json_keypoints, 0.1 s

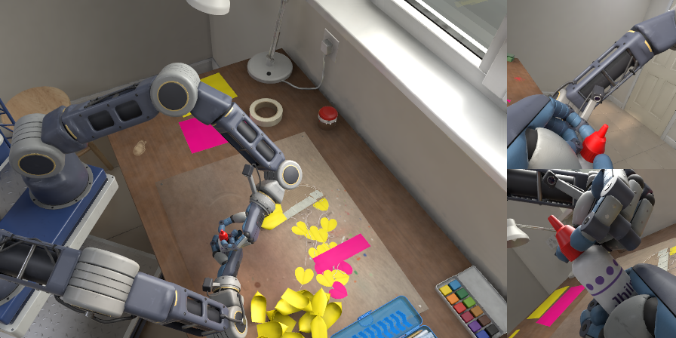R 636 124 855, -84 54 -5, 54 84 4, 0, tips 11 42 95, 17 30 70, 4 29 64, -8 25 60. L 665 94 914, -78 -53 -33, -54 84 -7, 10, tips 14 -23 90, 15 -54 92, 5 -37 62, -8 -34 55. Camera 887 -334 1794, -19 58 -79, 95 31 0
{"right": {"points": [736.9, 58.4, 861.5, 631.0, 115.2, 854.8, 641.8, 132.0, 855.6], "thumb": [11.3, 42.2, 95.1], "index": [16.7, 30.0, 69.6], "middle": [4.0, 28.7, 63.8], "ring": [-7.7, 25.0, 60.4]}, "left": {"points": [759.2, 157.6, 953.3, 657.2, 106.6, 913.1, 673.5, 81.4, 915.0], "thumb": [14.3, -22.6, 90.4], "index": [14.5, -54.0, 92.1], "middle": [5.2, -36.7, 62.0], "ring": [-8.5, -33.6, 55.3]}}

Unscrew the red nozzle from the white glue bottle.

{"right": {"points": [737.4, 58.4, 862.1, 631.5, 115.2, 855.3, 642.3, 132.0, 856.1], "thumb": [14.3, 53.7, 89.5], "index": [16.4, 27.9, 69.3], "middle": [4.1, 27.1, 62.3], "ring": [-7.5, 25.2, 59.3]}, "left": {"points": [758.4, 156.3, 952.8, 659.1, 101.1, 912.9, 670.0, 84.3, 914.2], "thumb": [14.3, -28.6, 87.4], "index": [15.5, -47.0, 88.1], "middle": [5.2, -36.7, 61.0], "ring": [-8.5, -33.7, 54.8]}}
